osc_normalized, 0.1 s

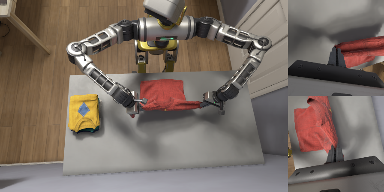R 471 -163 1004, 14 45 -88, 99 -2 15, 3. L 465 209 950, 10 -29 -95, -35 -91 24, 3. Base. Camera 639 -195 1902, -26 6 -96, 8 100 4

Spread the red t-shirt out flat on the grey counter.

[0.055, -0.001, -0.055, -0.014, -0.018, -0.003, 0.91, 0.045, -0.001, -0.048, 0.015, 0.002, 0.015, 0.94, 0.000, 0.000, 0.000]
